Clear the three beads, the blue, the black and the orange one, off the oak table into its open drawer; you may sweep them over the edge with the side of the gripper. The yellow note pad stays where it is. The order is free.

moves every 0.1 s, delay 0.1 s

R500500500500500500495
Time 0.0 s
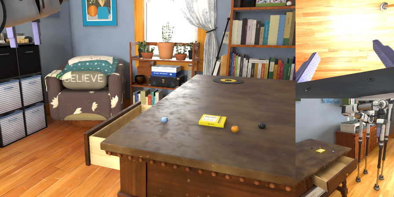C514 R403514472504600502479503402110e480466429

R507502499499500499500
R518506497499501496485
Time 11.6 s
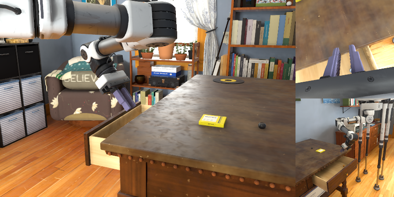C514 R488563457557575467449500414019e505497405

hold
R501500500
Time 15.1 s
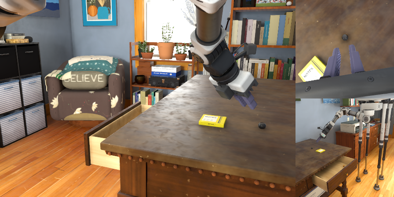C514 R572552427562571534548500412019e509470331

R522512512501499499500
R533519519
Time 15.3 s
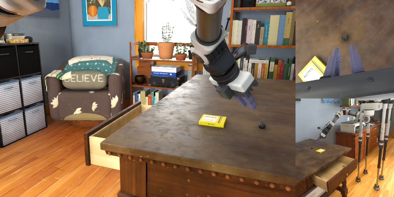C514 R573553428562570534548500412019e509471332

R538521521501500498500
R535521521
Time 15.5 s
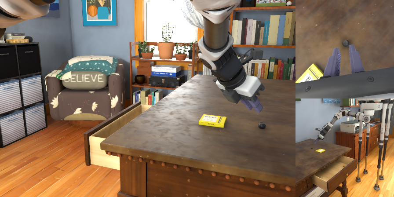C514 R579556432562570535549500413019e512475336

R530520518
R523519513
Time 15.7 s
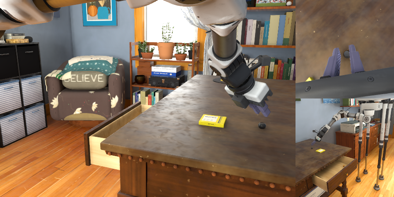C514 R587561436563569535549500413019e514480343

R516518508
R503512501501500499500
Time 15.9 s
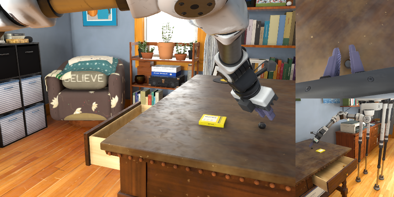C514 R592565439563569535549500413019e516484348

R491505494
R482500490500502500500
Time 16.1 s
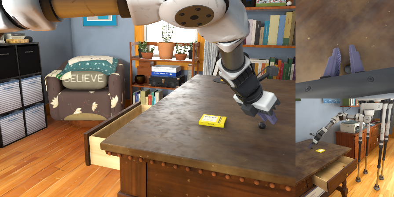C514 R593568440563569536549500413019e516487349

R479499489499506500500
R474501487499511501500
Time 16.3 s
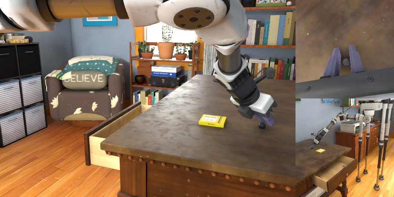C514 R590568438564569535548500412019e515487345

R468502484499516502500
R465501484500519502500
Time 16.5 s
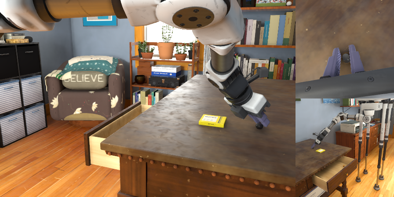C514 R585568435566569530542500409019e515487343

R463500486499520502500
R462502488499520502500
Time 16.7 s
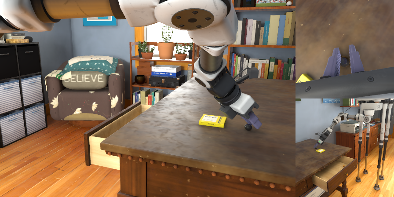C514 R578568432568570522530500405019e515487341

R461501491499520502500
R461501494499520502500
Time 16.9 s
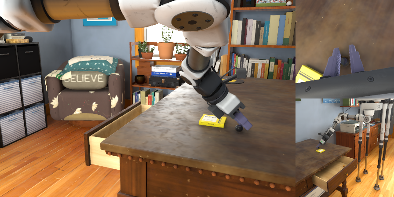C514 R570568429570571512516500401019e515488342

R460501497499520502500
R460502500500520502500
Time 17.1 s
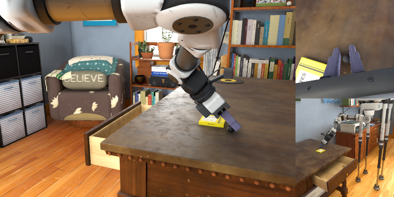C514 R562568428570571502503500400019e515489344

R460502503500520502500e504509528
R460501505500519502500
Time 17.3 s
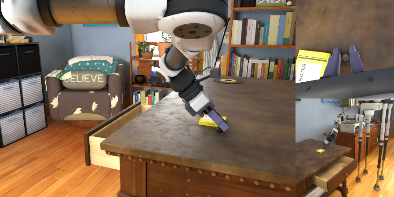C514 R554568428569572493489501401019e516491349

R460501508499519502500
R461501511499517502500
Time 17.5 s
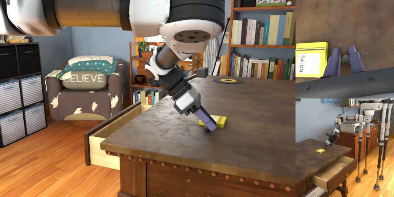C514 R546568429567573484476501403019e517493354

R462501513500514502500e499507536
R463501515500511501500e498493538
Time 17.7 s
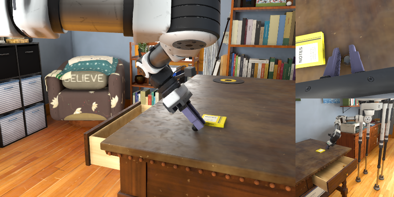C514 R538568431564573476464500407019e517496361

R464500516500509501500e497482541
R465500518
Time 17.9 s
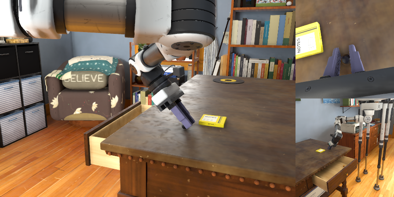C514 R531568434561574471456500410019e517495368

R465501518500502501500
R464500519
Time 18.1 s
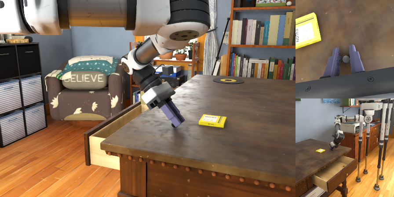C514 R524568437559574468453500412019e516492376

R465500519500500501500
R465500519
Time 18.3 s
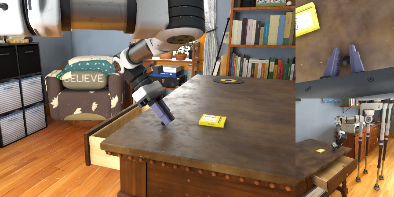C514 R516568441559574468452500412019e515495381

R465500518
R465500518
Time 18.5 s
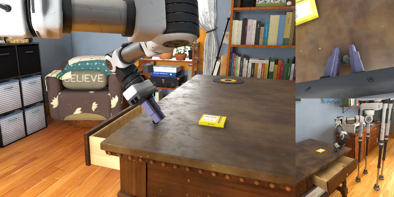C514 R509568445559575468452500412019e513497387

R465501518
R466501518500500501500
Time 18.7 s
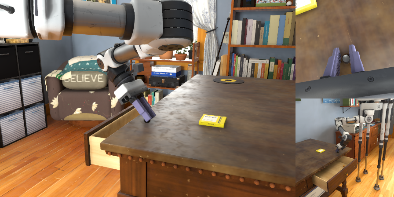C514 R502568449559575468452500412019e511499392

R468498518
R474489514
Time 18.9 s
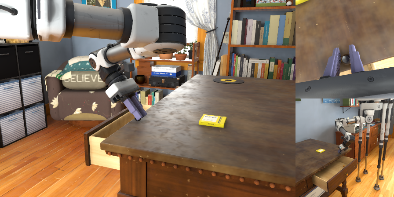C514 R495568452558575468452500412019e509501398

R483481509
R492484504
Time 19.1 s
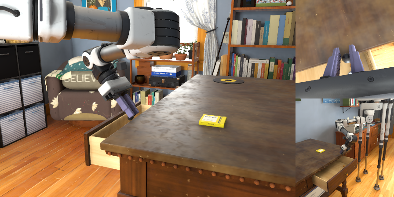C514 R489567456558575468452500412019e506502403

hold
hold
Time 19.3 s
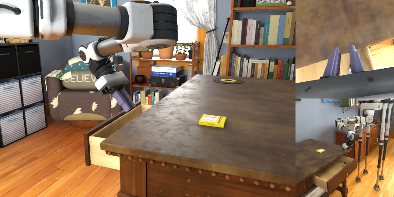C514 R487563457558575469452500412019e506498405

hold
hold
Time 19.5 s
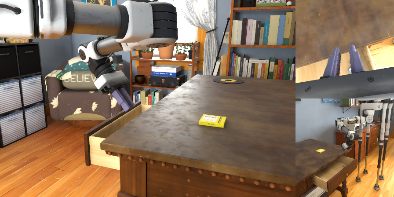C514 R487563457558575469452500412019e505498405

hold
hold
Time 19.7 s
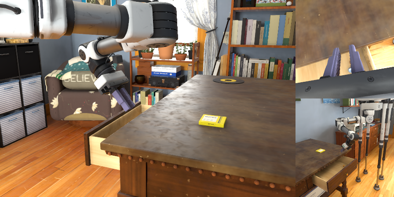C514 R487563457558575469452500412019e506498405

hold
hold
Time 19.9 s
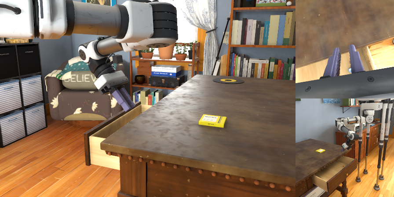C514 R487563457558575468452500412019e506498405

R501500499
R502499499
